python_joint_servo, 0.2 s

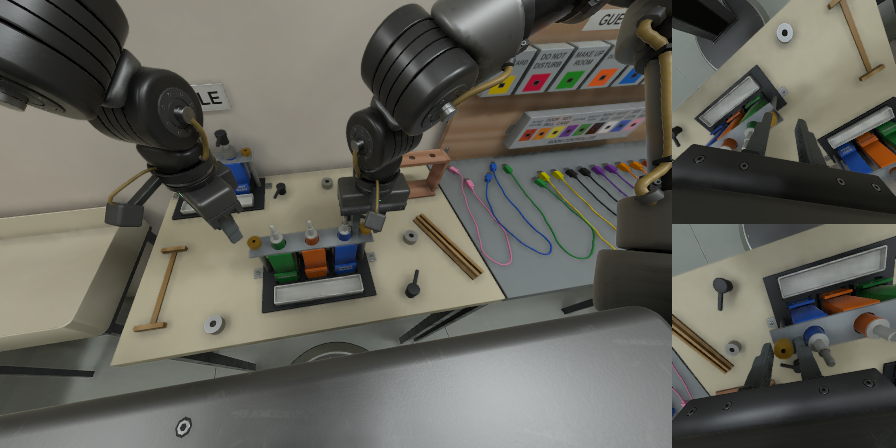R joints 126 15 -110 133 -59 19 -151, 371 -109 942, 0 0 -100, 3 100 0, 31. L joints 135 21 -110 134 -59 28 154, 369 143 994, 0 1 -100, 76 65 1, 33. Torso joints 629. Base. Camera 122 -11 1315, 58 -9 -81, -15 -99 0
right.servo_j([2.204, 0.260, -1.919, 2.318, -1.030, 0.331, -2.640])
right.gripper.move(0.031)
left.servo_j([2.354, 0.369, -1.926, 2.335, -1.032, 0.495, 2.679])
left.gripper.move(0.033)
torso.move(0.629)
base.move(0.000, 0.000, 0.000)

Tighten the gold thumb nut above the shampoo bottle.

right.servo_j([2.204, 0.257, -1.918, 2.317, -1.030, 0.333, -2.638])
left.servo_j([2.262, 0.282, -1.930, 2.322, -1.009, 0.387, 2.741])
